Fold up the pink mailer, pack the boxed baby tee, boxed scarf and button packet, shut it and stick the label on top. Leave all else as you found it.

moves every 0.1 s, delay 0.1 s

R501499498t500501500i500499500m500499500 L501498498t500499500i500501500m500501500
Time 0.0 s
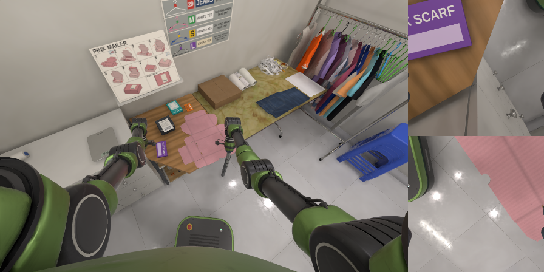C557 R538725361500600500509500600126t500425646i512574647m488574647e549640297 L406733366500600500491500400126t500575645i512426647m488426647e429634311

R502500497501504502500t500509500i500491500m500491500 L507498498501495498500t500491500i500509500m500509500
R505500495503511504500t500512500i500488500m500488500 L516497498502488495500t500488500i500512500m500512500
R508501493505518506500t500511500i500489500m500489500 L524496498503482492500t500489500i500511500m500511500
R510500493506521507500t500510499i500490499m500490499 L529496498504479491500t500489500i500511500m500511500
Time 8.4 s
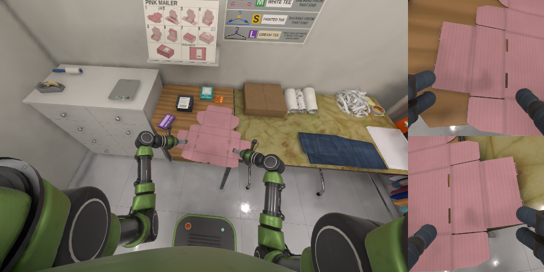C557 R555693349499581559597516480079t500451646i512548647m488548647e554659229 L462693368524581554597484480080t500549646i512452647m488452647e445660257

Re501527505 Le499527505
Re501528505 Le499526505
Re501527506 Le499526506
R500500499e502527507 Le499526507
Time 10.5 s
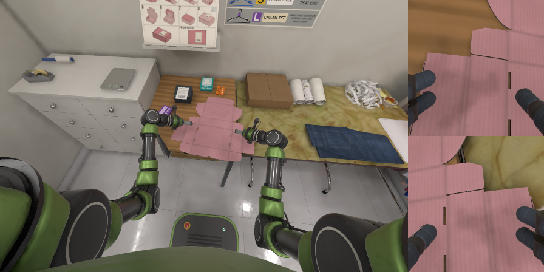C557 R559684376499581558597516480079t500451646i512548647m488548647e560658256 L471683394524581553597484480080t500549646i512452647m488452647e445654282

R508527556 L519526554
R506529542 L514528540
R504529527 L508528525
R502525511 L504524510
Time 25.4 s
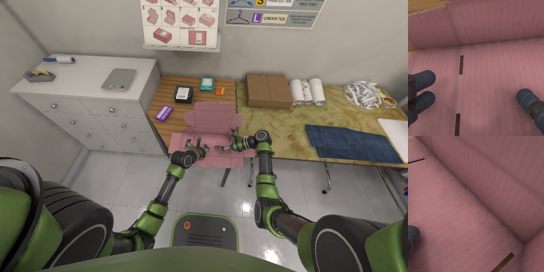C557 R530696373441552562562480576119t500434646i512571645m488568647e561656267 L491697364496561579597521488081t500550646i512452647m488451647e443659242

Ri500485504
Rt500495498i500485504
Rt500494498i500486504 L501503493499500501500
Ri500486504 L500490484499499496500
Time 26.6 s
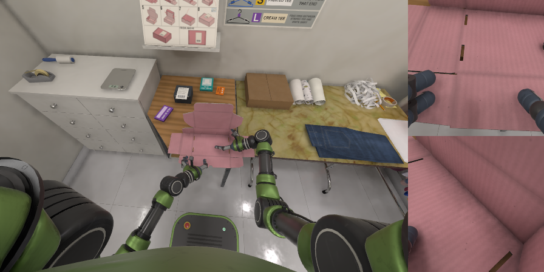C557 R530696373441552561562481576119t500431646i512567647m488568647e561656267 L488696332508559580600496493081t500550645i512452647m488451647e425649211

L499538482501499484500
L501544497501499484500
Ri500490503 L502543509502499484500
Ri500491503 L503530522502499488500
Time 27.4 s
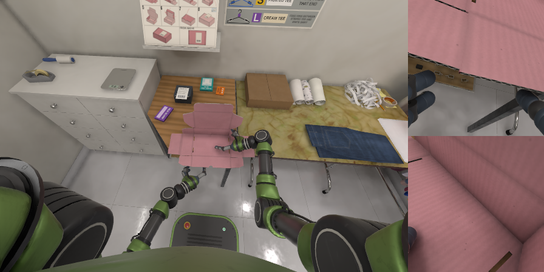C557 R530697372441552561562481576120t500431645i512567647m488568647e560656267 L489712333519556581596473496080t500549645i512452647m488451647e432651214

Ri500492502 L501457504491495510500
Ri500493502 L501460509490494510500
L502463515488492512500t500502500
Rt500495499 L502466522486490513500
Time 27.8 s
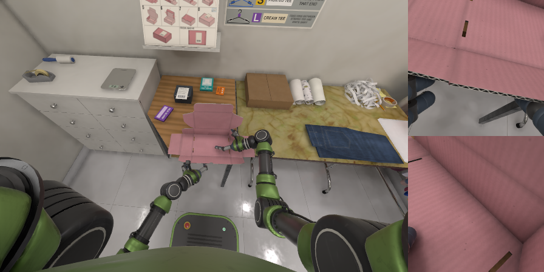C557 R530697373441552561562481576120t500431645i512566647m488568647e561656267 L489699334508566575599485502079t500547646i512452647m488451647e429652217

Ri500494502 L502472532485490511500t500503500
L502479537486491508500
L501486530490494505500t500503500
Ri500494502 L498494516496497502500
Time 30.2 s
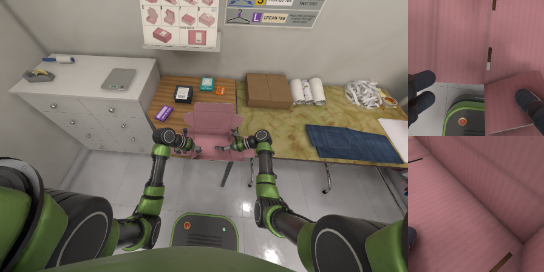C557 R530697372440552561562482576120t500431645i512568646m488568647e561656267 L481690345505598520600496495079t500548646i512452647m488452647e447660253

L503503495
hold
hold
Ri500495502
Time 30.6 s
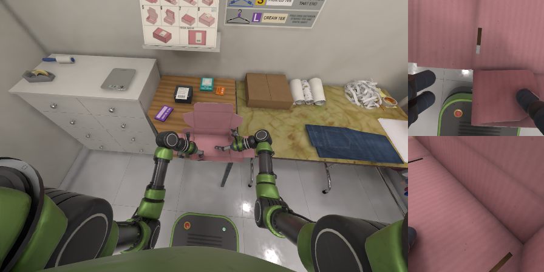C557 R530697372440552561562482576120t500431645i512568646m488568647e561656267 L483691343506598518600495495081t500549646i512452647m488452647e447660252

Rt500494499
hold
L500497512499500499500
Ri500494502 L500492534499500498500
L497488554499500497500
L492486565499500497500
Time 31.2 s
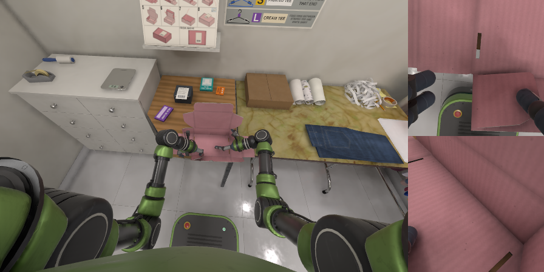C557 R530697372440552561562482576120t500431646i512568646m488568647e561656267 L483691347507598517600494495081t500550646i512452647m488452647e447660256

L478490560499500496500t500499500
Rt500494497 L461495548499500496500
L445501536499500495500
Ri500495502 L436504528499500495500
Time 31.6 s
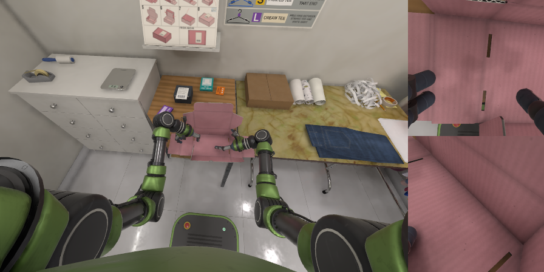C557 R530697372440552561562482576120t500431646i512568647m488568647e560656267 L475687368511598515599489495080t500549646i512452647m488452647e446656277

L436507528498500495500
L441509534498500495500
L457510544498500494500
L478512554499500493500
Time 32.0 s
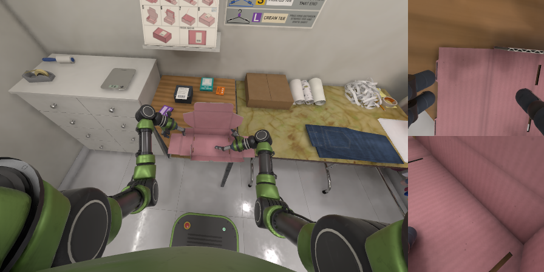C557 R530697372440552561562482576121t500431645i512569646m488568647e561656267 L454690378518597513598483495080t500549646i512452647m488452647e439651290

Ri500493502 L505511549500500494500
L530510532
L536506505502499499500
Rt500494499 L523502479505499501500
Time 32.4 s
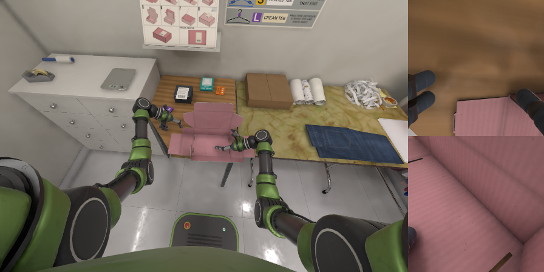C557 R530697372440552561562482576121t500431645i512568646m488568647e561656266 L456694392524596512597476495080t500549646i512452647m488452647e439644301

Ri500493502 L509498461509498503500
L507497452512497504500
L517497454515497505500
Ri500495502 L529497460516497506500t500501500
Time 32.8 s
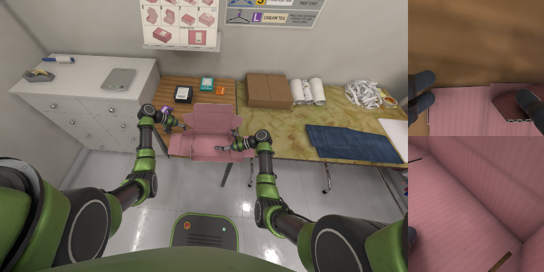C557 R530697372440552561562482576120t500431646i512567647m488568647e561656267 L460693383521595521598479495080t500548646i512452647m488452647e442652287

L537497470518498506500
L540497481519498505500
Rt500495498i500496501 L540498493521498504500
Rt500497499i500498501m500499500 L537499504521498504500
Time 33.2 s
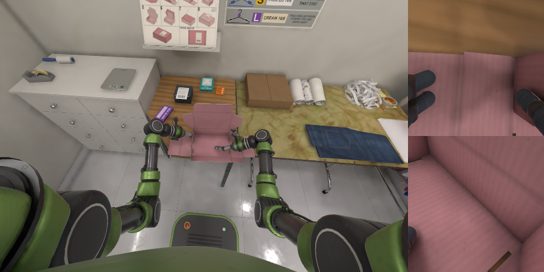C557 R530697372440552561562482577121t500430646i512567647m488568647e561656267 L470692373514591540599487495080t500548646i512452647m488452647e446658267

Rt500503501i500497501m500496501 L533499512522498504500t500502500
Rt500508502i500494501m500493502 L528500519522498503500
Rt500509502i500493502m500493502 L521500517518499502500
L512500512
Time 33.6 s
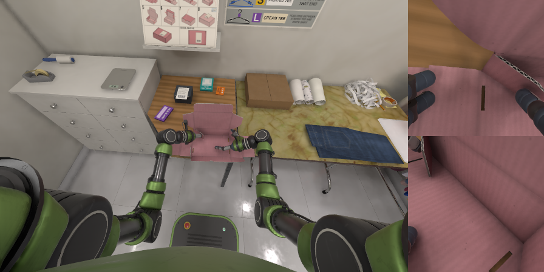C557 R530697372440553560561482577117t500432646i512568647m488565648e561656267 L483692377508577564600493495080t500549646i512452647m488452647e448660258

Rt500505501i500494501m500497500 L503492499504499497500t500496500i500505500m500508500
Rt500503501i500495501m500499500 L495477485499497489500t500495500m500510500
Rt500502501i500496501 L487466475496496482500i500505500m500505500
Rt500501500i500497501m500501500 L479465469494495478500t500495500i500505500m500505500
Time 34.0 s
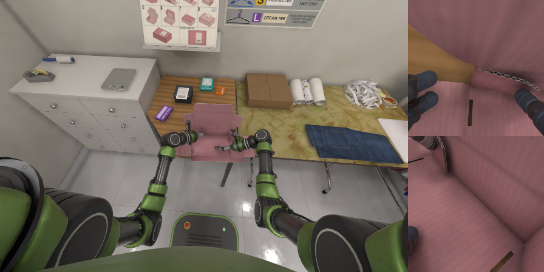C557 R530697372440553560561482577117t500432646i512568646m488565647e561656267 L484688376511573567599488497072t500546646i512456647m488458647e447660254

Ri500498501 L470474470493495478500t500495500i500505500
Rt500499500 L459487473493495478500t500497500i500502500
Ri500498501 L451497476493495477500t500488498i500509499m500510499
L447504476494495477500t500495500i500504500m500504500
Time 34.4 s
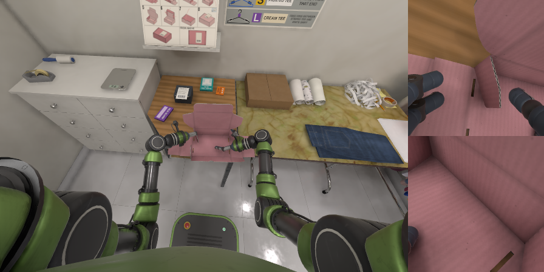C557 R530697372440553560561482577119t500432646i512569646m488566647e561656268 L474680367527573563593463504064t500541646i512460647m488461647e447660246

Rm500501500 L450511475493495477500t500500501i500501500m500499500
L456518472494495478500t500505500
L464527468493495478500t500504500i500497500
L472535464493495478500
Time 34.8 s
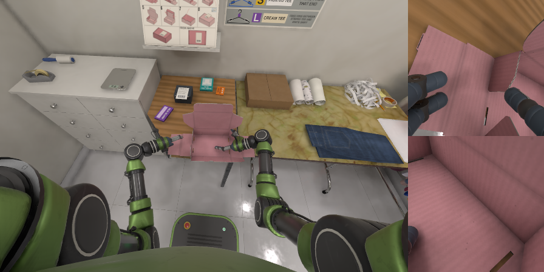C557 R530697372440553560561482577119t500432646i512570646m488567647e561656268 L458683358543568560579440512059t500539646i512463646m488463647e450659241

L476540462493495478500
Rm500499500 L479543461493495477500
L482545464494495479500
L486549471494496481500
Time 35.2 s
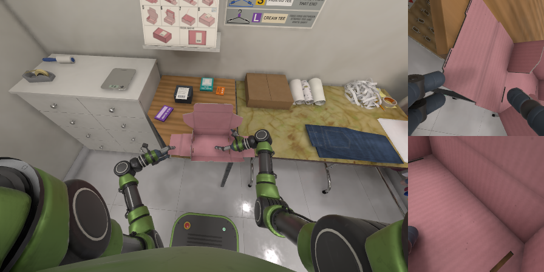C557 R530697372440553560561482577119t500432646i512570646m488567647e561656268 L450696345556559558560423522061t500540645i512461646m488462647e454659239

L493554483495497486500
L500559498
L505552514
Rm500501500 L506536527
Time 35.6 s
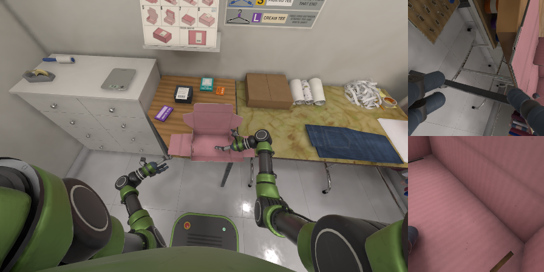C557 R530697372440553560561482577119t500432646i512570646m488566647e561656268 L447714340563552557546415527061t500540645i512461646m488462647e450660246

L505518528
L502507519
hold
Rm500499500 L500500502
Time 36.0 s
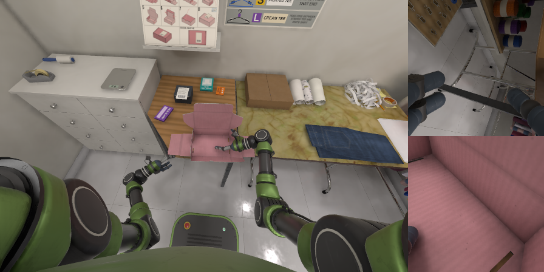C557 R530697372440553560561482577119t500432646i512570646m488567647e561656267 L449721348563553557546416527061t500540645i512461646m488462647e446660252

hold
hold
L501486500501500501500
L501471500502500503500
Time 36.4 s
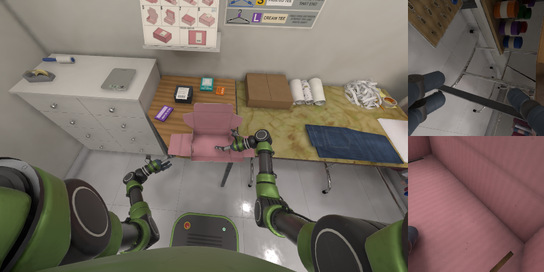C557 R530697372440553560561482577119t500432646i512570646m488566647e561656268 L449720349563553557546416527061t500540645i512461646m488462647e446660251

L501456499503501505500
L503448499504502506500t500499500i500501500m500501500
L510446502505504507500
Rm500501500 L518447505505506509500
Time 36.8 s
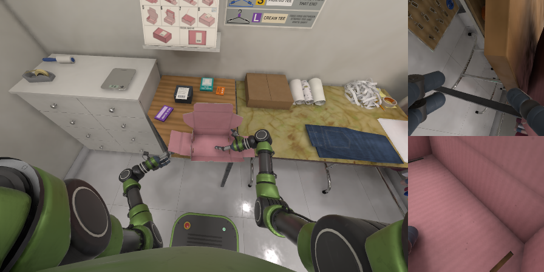C557 R530697372440553560561482577119t500432646i512570646m488566647e561656268 L449707348561555558551418524060t500539645i512462646m488462647e450660246

L525450508506507510500t500496500i500503500m500504500
Ri500497501 L529453508505507510500t500502500i500499500m500498500
L528464505500503505500t500503500m500498500
Ri500496501m500499500 L524475500494498500500t500506500i500497500m500496500
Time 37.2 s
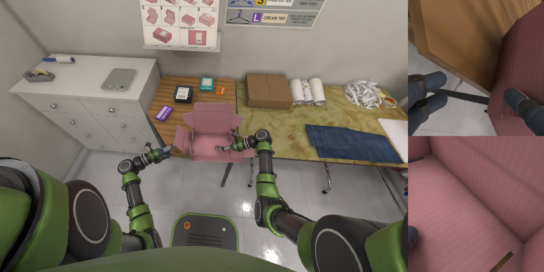C557 R530697372440553560561482577120t500432646i512570646m488567647e561656268 L457690351558558557562423515057t500537645i512463646m488463647e452659241

Rt500501500m500498500 L520486495489493495500t500507500i500496500m500496500
L518491492487490492500t500507500m500496500
L518495491485489491500t500510500i500495500m500495500
Rt500499500i500497501 L518495490485488491500
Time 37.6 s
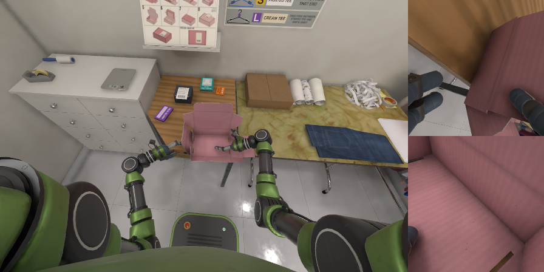C557 R530697372440553560561482577119t500432646i512570646m488566647e561656268 L465685349557563553555423532069t500544645i512458646m488458647e453658233

Rm500501500 L518495490485488491500t500510500i500494500m500495500
L517496490485488491500t500508500m500495500
L517496491485489491500t500509499i500494500m500494500
L517497492486489491500t500508499i500495500m500494500
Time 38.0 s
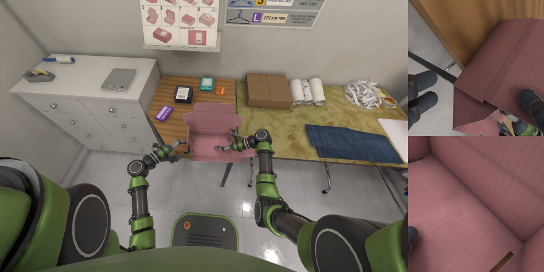C557 R530697372440553560561482577119t500432646i512570646m488567647e561656268 L470684346557566549541425552084t500553645i512453646m488453647e453656226

L516499492489491493500t500508499i500495500m500495500
L515500493492494494500t500507500i500494500m500494500
Ri500498501 L514502494497497496500t500506500
L513503496500499497500t500506500i500494500m500494500
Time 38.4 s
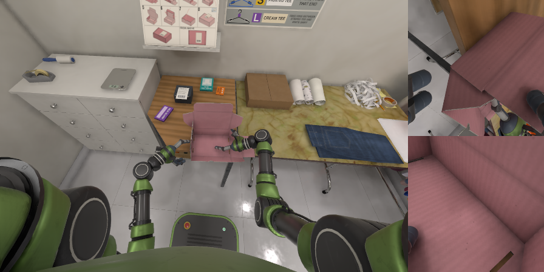C557 R530697372440553560561482577119t500432646i512570646m488567647e561656268 L475683343558567547531429563097t500561645i512447647m488447647e451655222

L513504497503501497500
L513505497t500504500i500494500m500494500
L513505497504502498500
L513505498503501498500t500496501i500499500m500500499
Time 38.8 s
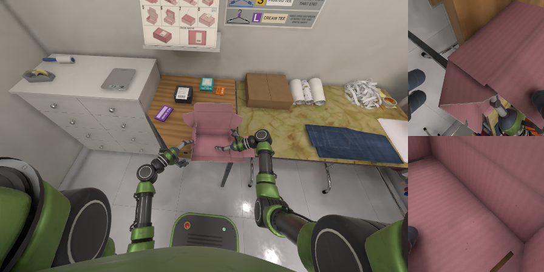C557 R530697372440553560561482577120t500432646i512570646m488567647e561656268 L480685342560564548529426561109t500567645i512441647m488440647e450654219

L514504499503499496500i500504500m500503500
L515503500501496494500t500490502i500507501m500506501
L516503501500495493500t500487502i500509501m500508501
L514502503498494493500t500490502m500506501
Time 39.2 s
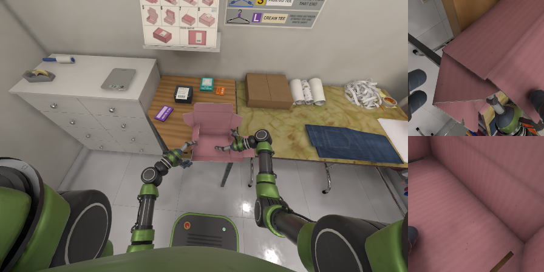C557 R530697372440553560561482577120t500432646i512570646m488567647e561656268 L484686342562559552522423560098t500561646i512446647m488445647e447654218

L511501504498496496500t500489501i500507500m500507500
L507500504498497499500t500493501m500504500
L506499504498499502500t500491500i500506500m500505500
L505499505498500503500
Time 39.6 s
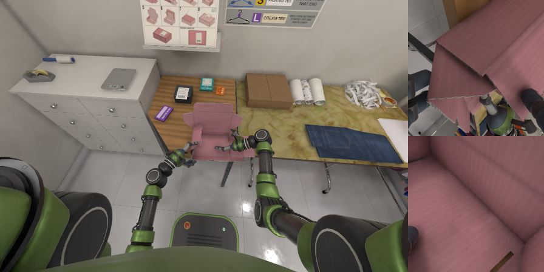C557 R530697372440553560561482577119t500432646i512571646m488567647e561656268 L487686344562558553517424563085t500553647i512450647m488452648e445654218

L504499505498500503500t500490499i500508499m500506499
L503499506498500503500i500509499m500506499
L504499505498499503500t500497499i500507499m500503499
L504499505497499503500t500496500i500508500m500504500
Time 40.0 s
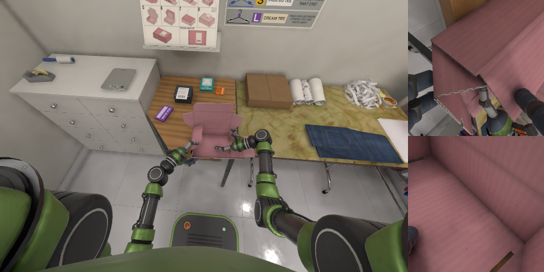C557 R530697372440553560561482577120t500432646i512571646m488567647e561656268 L488685345560561552520426564073t500546646i512454646m488457647e444655220

L504500505497500504500t500496500i500509500m500504500
L504499507497501505500t500496500i500509500m500505500
L505500508498501507500t500496500i500509500m500504500
L505500509498501509500t500496500i500509500m500504500
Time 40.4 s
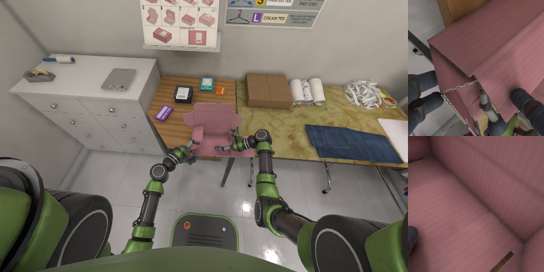C557 R530697372440553560561482577119t500432646i512571646m488567647e561656268 L489685347557566550524429566066t500542645i512457646m488462647e443655222

L505501509497502510500t500496500i500510500m500504500
L504501509497502510500t500496500i500510500
Lt500496500i500511499m500504499
L502500505
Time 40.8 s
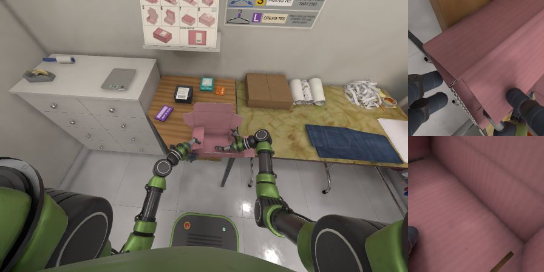C557 R530697372440553560561482577119t500432646i512571646m488567647e561656268 L490685349550573547532434568058t500538645i512460647m488465647e442656226

Lt500499500i500508499
L501500502500500501500
L501500502t500501500
Lt500502500i500506499m500499500
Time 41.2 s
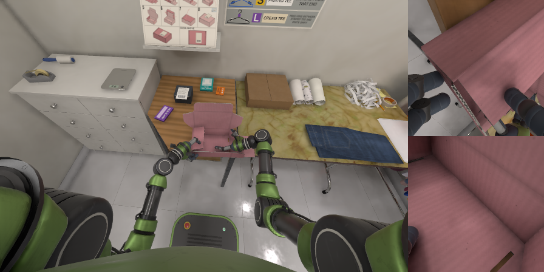C557 R530697372440553560561482577119t500432646i512571646m488567647e561656268 L490685349549573547533435568056t500537645i512461647m488467646e442657226

Li500506500m500498501
Lt500502501i500505500m500497501
hold
L502501503498501503500t500501500m500499500
